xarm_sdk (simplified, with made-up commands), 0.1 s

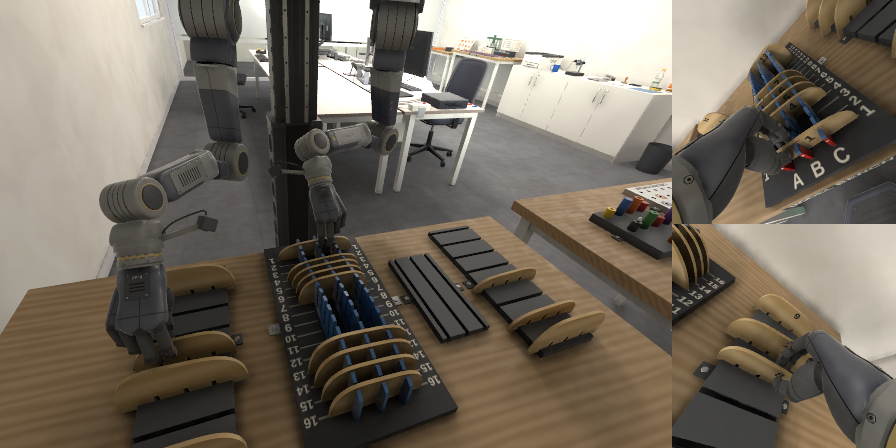R 522 -355 55, 5 0 -100, 100 -5 5, 14, tips 15 32 124, 24 61 125, 7 61 125, -10 41 66, -21 39 60. L 309 -21 40, 7 8 -99, -100 2 -7, 1, tips 15 -38 124, 24 -54 125, 6 -54 126, -10 -43 55, -22 -42 51. Base. Camera 877 -217 517, -76 30 -58, 33 94 6
right.set_servo_cartesian([522.1, -355.1, 55.3, 177.2, -0.4, 87.0])
right.set_gripper_position(122)
right.move_thumb(15.0, 32.5, 123.9)
right.move_index(23.7, 61.4, 125.2)
right.move_middle(6.8, 61.0, 125.2)
right.move_ring(-9.8, 40.5, 66.3)
right.move_little(-21.4, 39.2, 59.7)
left.set_servo_cartesian([309.1, -21.4, 40.2, -175.8, 4.7, -91.0])
left.set_gripper_position(7)
left.move_thumb(15.0, -38.3, 123.8)
left.move_index(23.8, -54.1, 125.4)
left.move_middle(6.3, -54.0, 125.8)
left.move_ring(-10.2, -42.6, 55.5)
left.move_little(-22.1, -42.3, 50.8)
base.move(0.0, 0.0, 0.0)

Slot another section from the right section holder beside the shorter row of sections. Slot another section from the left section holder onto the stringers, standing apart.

right.set_servo_cartesian([522.2, -355.2, 55.4, 177.4, -0.2, 87.0])
right.set_gripper_position(111)
right.move_thumb(15.0, 34.0, 123.9)
right.move_index(23.6, 58.9, 125.2)
right.move_middle(6.3, 58.6, 125.2)
right.move_ring(-10.0, 40.7, 65.8)
right.move_little(-21.0, 39.3, 59.5)
left.set_servo_cartesian([309.0, -21.6, 40.5, -175.9, 5.0, -91.0])
left.set_gripper_position(0)
left.move_thumb(16.1, -50.3, 119.8)
left.move_index(22.2, -46.3, 122.5)
left.move_middle(6.0, -47.9, 122.9)
left.move_ring(-10.6, -42.1, 55.8)
left.move_little(-21.5, -41.8, 51.3)
